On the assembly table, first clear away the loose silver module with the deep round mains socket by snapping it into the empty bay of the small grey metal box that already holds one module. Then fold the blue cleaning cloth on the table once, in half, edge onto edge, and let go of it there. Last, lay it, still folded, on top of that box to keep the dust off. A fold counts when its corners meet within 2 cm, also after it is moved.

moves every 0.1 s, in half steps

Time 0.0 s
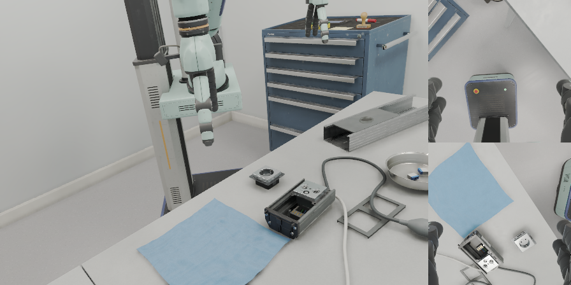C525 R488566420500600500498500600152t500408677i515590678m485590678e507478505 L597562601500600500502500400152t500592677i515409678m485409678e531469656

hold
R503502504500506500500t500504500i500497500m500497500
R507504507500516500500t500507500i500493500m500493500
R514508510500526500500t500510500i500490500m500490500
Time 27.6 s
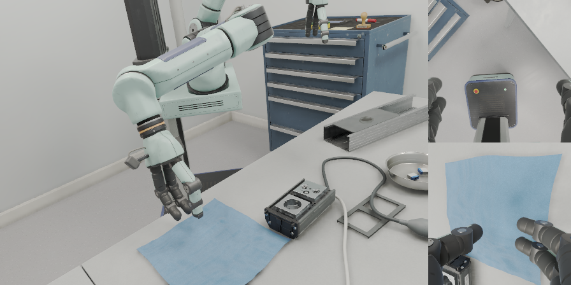C525 R472609400528591468441542568046t500465677i515533678m485533678e520530478 L597562601500600500502500400152t500592677i515409678m485409678e531469655

R500530502
R502536502
R500534500e503530495
R498530500
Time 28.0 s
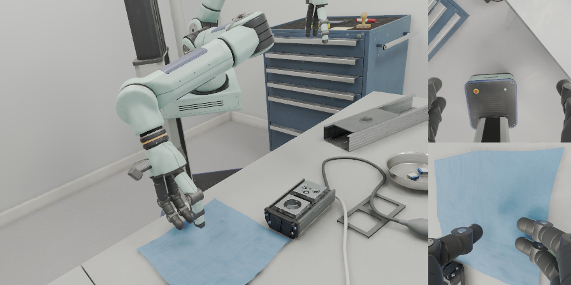C525 R472617400528591468440542568046t500465677i515533678m485533678e521535477 L597562601500600500502500400152t500592677i515409678m485409678e531469655

R500528500
R500520500
R500512502
R493506509
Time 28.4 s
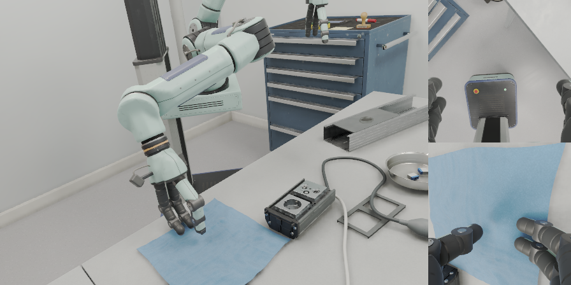C525 R472620400528591468440542568044t500465677i515532678m485532678e521538476 L597562601500600500502500400152t500592677i515409678m485409678e531469655

R486506518
R476504528i500502501
R471502535i500503501m500504501
R469502537i500504501
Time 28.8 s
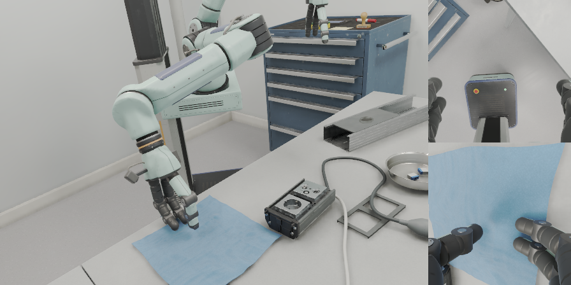C525 R468620405528591468440542568043t500465677i515531678m485531678e520536476 L597562601500600500502500400152t500592677i515409678m485409678e531469655

R469502537i500505501m500505501
R469502537
R469504537i500505501m500506501e487496496
R474504532i500505501
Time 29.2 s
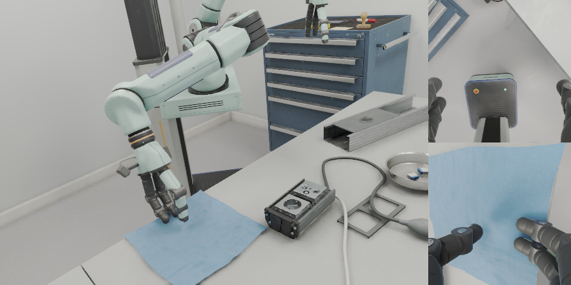C525 R461620413528590468441543568044t500465677i515532678m485532678e517533476 L597562601500600500502500400152t500592677i515409678m485409678e531469655

R479504525i500506501m500506501
hold
Rm500506501
R498504502i500506501m500506501
hold
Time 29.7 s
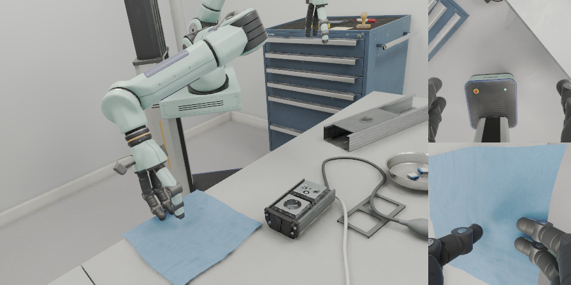C525 R459620415528591468440542568045t500465677i515533678m485533678e516532475 L597562601500600500502500400152t500592677i515409678m485409678e531469655

Rm500506501
hold
R500502502i500506502
R500494502m500506502
R496484503500500498500
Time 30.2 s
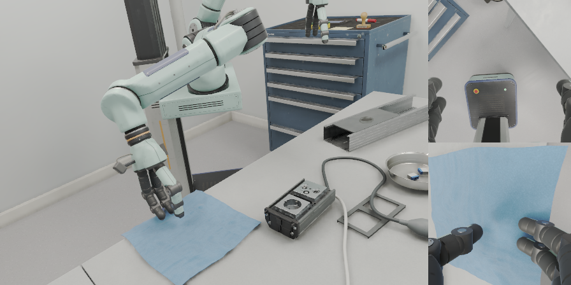C525 R459619415528591468440542568049t500465677i515537679m485537679e516532476 L597562601500600500502500400152t500592677i515409678m485409678e531469655

R491476509495500495500m500503501
R483474521489500492500i500498499m500497499
R471482537481500483500i500496499m500495499
R465494548474500475500i500495499
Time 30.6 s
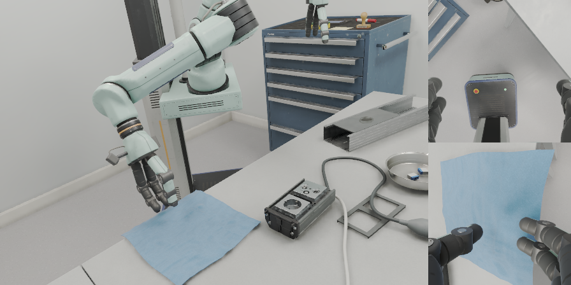C525 R454615421535584459445554564048t500465677i515536679m485535679e510525475 L597562601500600500502500400152t500592677i515409678m485409678e531469655

R463508548472500476500
R469522539474498477500
R481544523479498481500e426530480
R493556507484500484500
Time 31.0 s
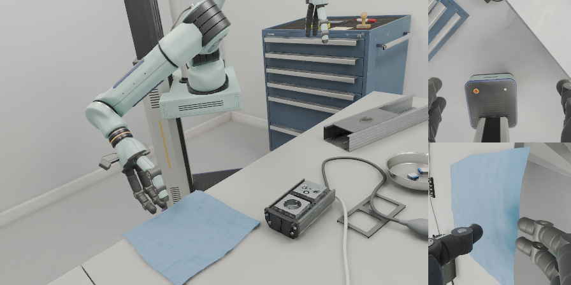C525 R449621427548569446454572552046t500465677i515534679m485534679e493524472 L597562601500600500502500400152t500592677i515409678m485409678e531469655

R505556495488500490500
R512538486491500493500
R516520484
R516506484
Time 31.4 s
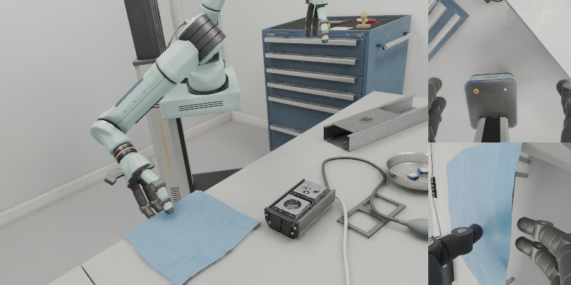C525 R452628424551564442458577548046t500465677i515534679m485534679e489532470 L597562601500600500502500400152t500592677i515409678m485409678e531469656

hold
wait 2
R500500500
Rt500501500i500498500m500498500
R501496504t500504500i500495500m500495500
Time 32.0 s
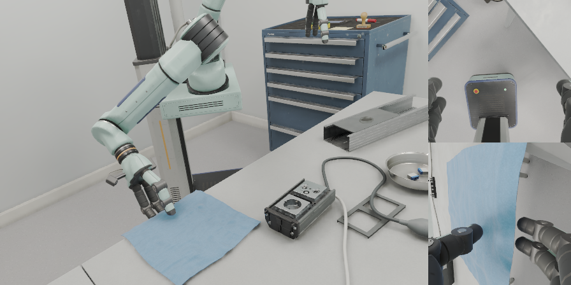C525 R453628423550564442458577548046t500465677i515533678m485534679e490532470 L597562601500600500502500400152t500592677i515409678m485409678e531469655

R497492510t500505500i500494500m500494500
R497490510t500505500i500494500m500494500
R497494507t500505500i500494500m500494500
R498494502502500500500t500505500i500494500m500494500
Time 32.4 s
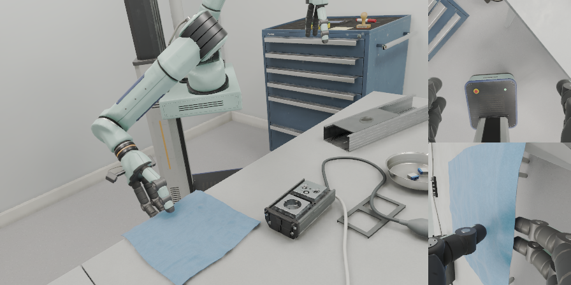C525 R452626425550564442457577548035t500470677i515527678m485528679e490530470 L597562601500600500502500400152t500592677i515409678m485409678e531469655

R496494503502500502500t500505500i500494500m500494500
R498494502t500505500i500494500m500494500
R498494502502500502500t500505500i500494500m500494500
R498494502502500502500t500505500i500494500m500494500
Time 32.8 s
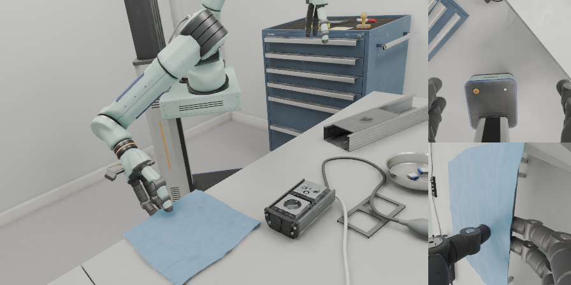C525 R452625425550566443457575550020t500477677i515520679m485520679e490529471 L597562601500600500502500400152t500592677i515409678m485409678e531469655

R498494502503500504500t500505500i500494499m500494499
R499496504505500503500t500505500i500494499m500494499
R498496502505500503500t500505500i500494500m500494500
R498496502505500503500t500505500i500495500m500495500
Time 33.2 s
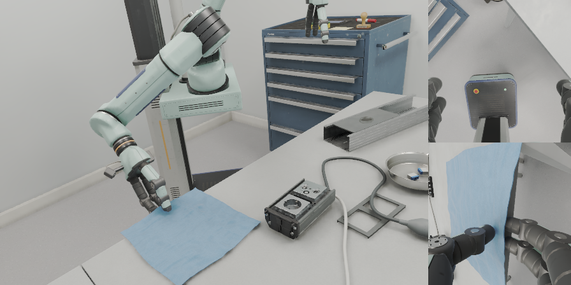C525 R451624426548568445455573552007t500483677i515513678m485513678e492528471 L597562601500600500502500400152t500592677i515409678m485409678e531469655

R500494502505500503500t500505500i500495500m500495500
R500494502505500503500t500505500i500495500m500495500
R500496500505500505500t500505500i500495500m500495500
R500498500505500505500t500505500i500495500m500495500
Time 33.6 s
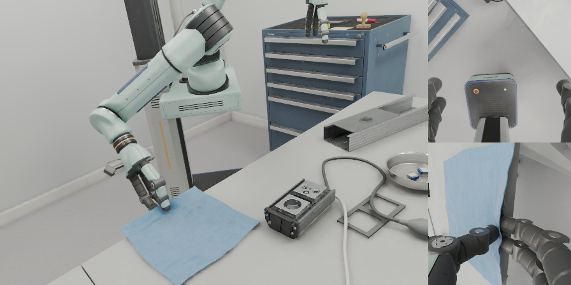C525 R451623426546572447453570554000t500489677i515507678m485508678e495527472 L597562601500600500502500400152t500592677i515409678m485409678e531469655

R500498500505500505500t500505500i500495500m500495500
R500500500505500503500t500506500
Rt500503499i500497499m500497499
Rt500508496i500493497m500493497
